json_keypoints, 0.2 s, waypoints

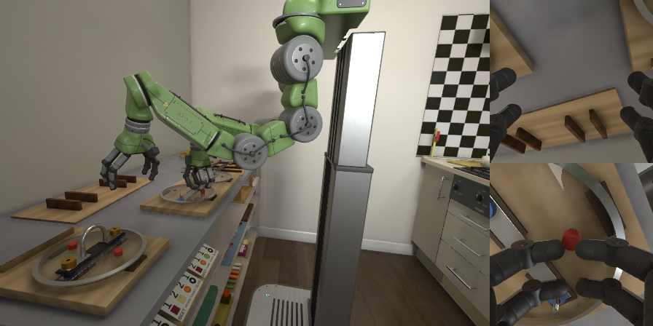R 400 130 58, 0 0 -100, -87 49 0, 7, tips 19 -12 131, 18 11 131, -18 11 131, -18 -11 131. L 518 337 150, 32 -13 -94, 39 92 0, 96, tips 18 56 146, 18 -56 146, -18 -55 147, -18 56 147. Base. Camera 71 898 344, 20 -96 -22, -98 -21 3
{"right": {"points": [399.3, 129.9, 177.9, 411.7, 123.6, 57.9, 388.0, 136.9, 57.9], "thumb": [18.7, -12.2, 130.8], "index": [18.4, 11.0, 130.7], "middle": [-18.4, 10.8, 130.9], "ring": [-18.4, -10.7, 130.6]}, "left": {"points": [480.2, 353.1, 262.7, 540.7, 390.4, 150.1, 496.1, 283.8, 150.1], "thumb": [18.1, 56.0, 146.3], "index": [18.4, -55.5, 146.5], "middle": [-18.4, -55.4, 146.6], "ring": [-18.4, 55.6, 146.7]}, "base": [0.0, 0.0, 0.000]}

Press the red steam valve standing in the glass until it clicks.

{"right": {"points": [400.3, 130.7, 176.1, 408.5, 125.4, 56.1, 391.1, 135.1, 56.2], "thumb": [18.7, -8.2, 130.9], "index": [18.4, 6.0, 130.7], "middle": [-18.4, 5.8, 130.9], "ring": [-18.4, -5.8, 130.6]}, "left": {"points": [479.9, 352.9, 262.8, 541.2, 389.9, 150.5, 495.4, 283.6, 150.0], "thumb": [18.2, 55.7, 146.2], "index": [18.4, -55.8, 146.4], "middle": [-18.4, -55.8, 146.5], "ring": [-18.4, 55.4, 146.6]}, "base": [-0.3, 0.5, 0.000]}
